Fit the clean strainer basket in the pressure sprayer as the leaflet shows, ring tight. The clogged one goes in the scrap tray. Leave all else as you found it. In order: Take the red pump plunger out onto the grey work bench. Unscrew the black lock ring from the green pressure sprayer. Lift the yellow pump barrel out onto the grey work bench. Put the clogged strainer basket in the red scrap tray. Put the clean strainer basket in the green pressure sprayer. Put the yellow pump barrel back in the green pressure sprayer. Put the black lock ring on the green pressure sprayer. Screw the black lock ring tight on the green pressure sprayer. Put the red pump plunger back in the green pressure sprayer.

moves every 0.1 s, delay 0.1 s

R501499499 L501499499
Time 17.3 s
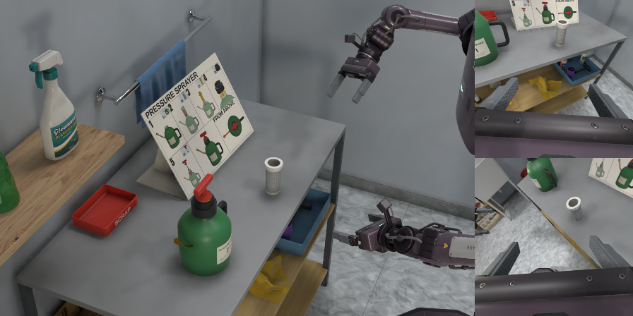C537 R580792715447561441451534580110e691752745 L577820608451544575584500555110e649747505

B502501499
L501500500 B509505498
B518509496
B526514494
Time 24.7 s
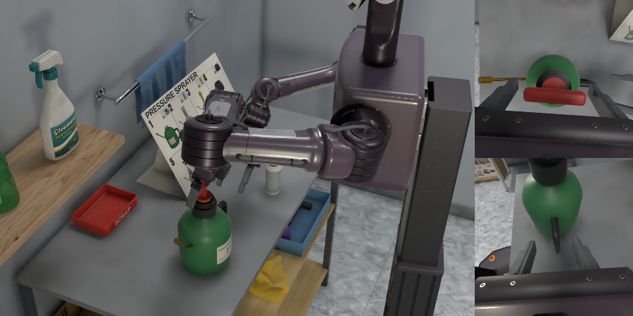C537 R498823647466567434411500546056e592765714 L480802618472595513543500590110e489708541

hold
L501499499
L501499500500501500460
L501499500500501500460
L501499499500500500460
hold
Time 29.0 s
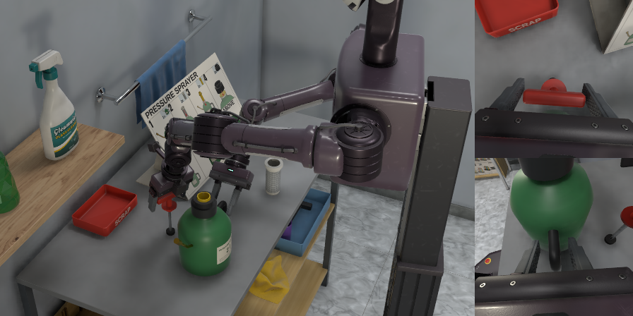C537 R491834636468567433410500543029e583774705 L455832644481595524578500563104e492724570

hold
L501499498
hold
hold
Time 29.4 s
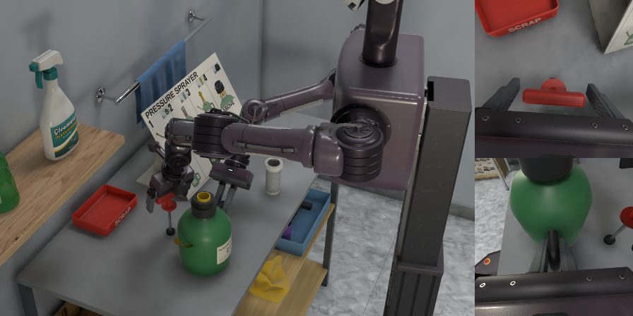C537 R491834636468567433410500543016e583774705 L455832644481595524578500563104e492724569

L503489496
L505476493
R501500499500499500500 L506469492500501501500
L508470491499503500500
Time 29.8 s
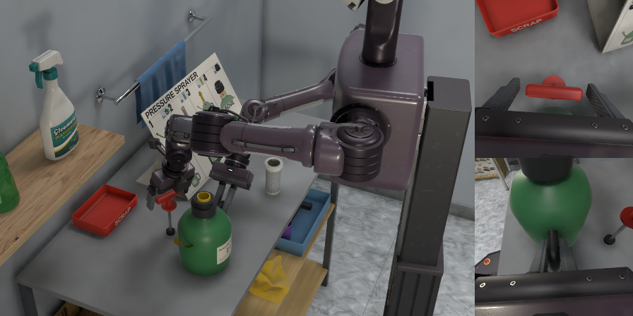C537 R491834636468567433410500543016e583774705 L456825643480595524578500563104e490717565

L508473491497507500500
L509475492495513501484
L511477493494516501500
L513478492493517500500
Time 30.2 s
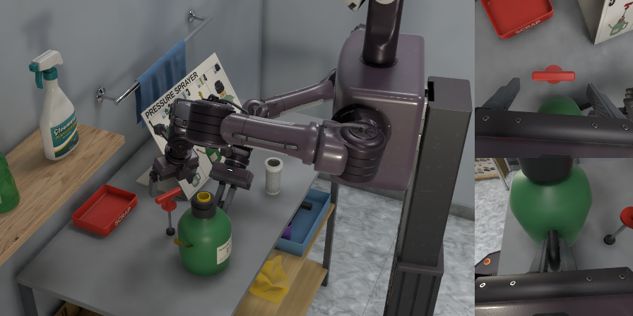C537 R491834636468567433410500543016e583774705 L460814640482596521586505551104e490707562

L514479491493518500500
L514480491494518500500
L515482490494518500500
L515484488494518500500
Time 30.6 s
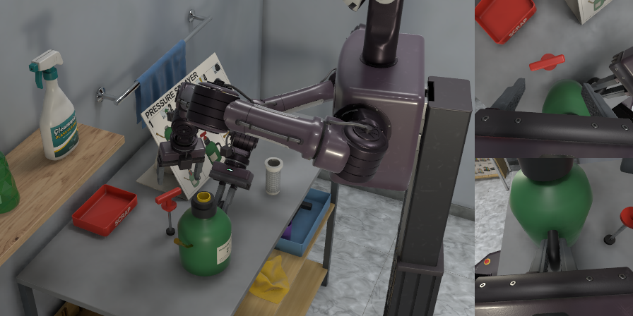C537 R491834636468567433410500543016e583774705 L466805636487598516597509524088e492698562

L515485487494518499500
L515486486495518499500
L516487484495518499500
L516489482495518498500e506483498
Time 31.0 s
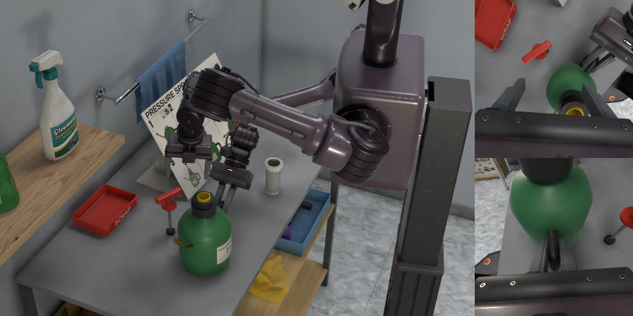C537 R491834636468567433410500543016e583774705 L472798631491599511599509496088e494690559

L516492481495518498500
L516495480495518498500
L514502478495518498500
L512509479496517498500
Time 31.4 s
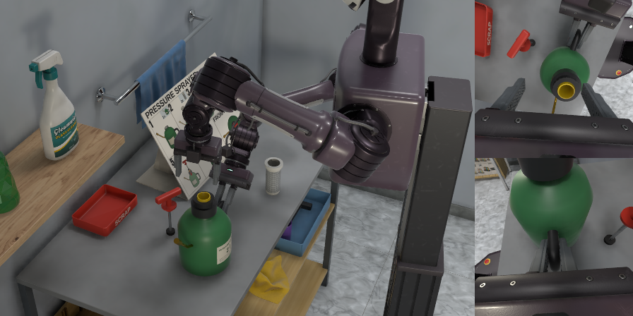C537 R491834636468567433410500543016e583774705 L479796622496600504594505467088e496684557

L509515485497515497500
L505519492498512498500e495513505
L503525497498507499500e491523505
L502530498
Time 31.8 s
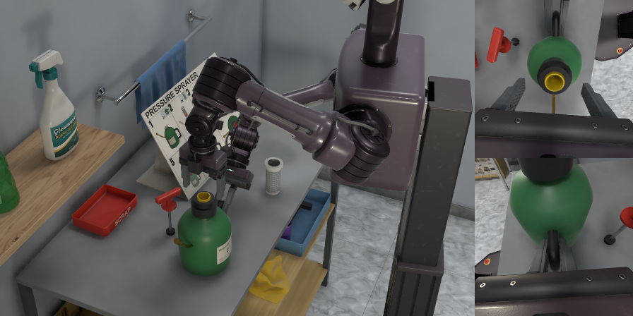C537 R491834636468567433410500543016e583774705 L482803617500600500585500448088e494689558

L501527498e492525504
L500520499e493522500
L501511499e495516498
Le498507499
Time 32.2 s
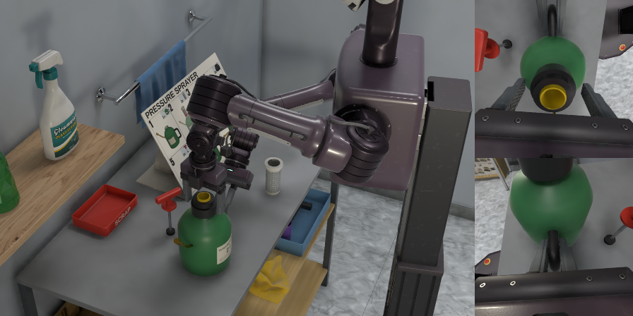C537 R491834636468567433410500543016e583774705 L482814617500600500585500447088e491698558

hold
hold
L500500499
L499500499501500500460
